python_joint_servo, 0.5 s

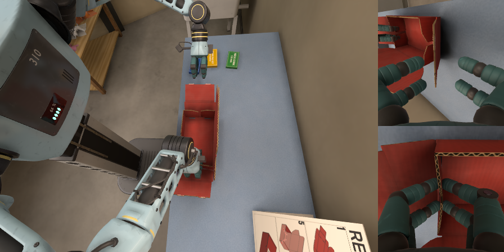R joints 94 28 -125 104 77 -56 -8, 435 -101 45, 12 -1 -99, 1 100 0, 0, tips 18 -7 127, 19 8 125, -19 7 125, -19 -7 124. L joints 51 70 -69 96 120 -63 -82, 441 233 119, -2 -69 -73, 2 73 -69, 40, tips 19 28 112, 19 -28 112, -19 -28 112, -19 28 112. Torso joints 792. Base. Camera 495 -213 682, -13 38 -91, 99 6 -12
right.servo_j([1.639, 0.482, -2.178, 1.823, 1.339, -0.982, -0.138])
right.gripper.move(0.000)
right.move_thumb(0.018, -0.007, 0.127)
right.move_index(0.019, 0.008, 0.125)
right.move_middle(-0.019, 0.007, 0.125)
right.move_ring(-0.019, -0.007, 0.124)
left.servo_j([0.885, 1.223, -1.200, 1.680, 2.095, -1.101, -1.438])
left.gripper.move(0.040)
left.move_thumb(0.019, 0.028, 0.112)
left.move_index(0.019, -0.028, 0.112)
left.move_middle(-0.019, -0.028, 0.112)
left.move_ring(-0.019, 0.028, 0.112)
torso.move(0.792)
base.move(0.000, 0.000, 0.000)

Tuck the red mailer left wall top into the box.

right.servo_j([1.631, 0.477, -2.168, 1.794, 1.387, -0.988, -0.184])
right.move_thumb(0.018, -0.004, 0.125)
right.move_index(0.019, 0.002, 0.122)
right.move_middle(-0.019, -0.005, 0.118)
right.move_ring(-0.019, 0.005, 0.117)
left.servo_j([0.733, 1.090, -1.221, 1.348, 2.371, -1.114, -1.868])
left.gripper.move(0.041)
left.move_thumb(0.019, 0.029, 0.112)
left.move_index(0.019, -0.029, 0.112)
left.move_ring(-0.019, 0.029, 0.112)
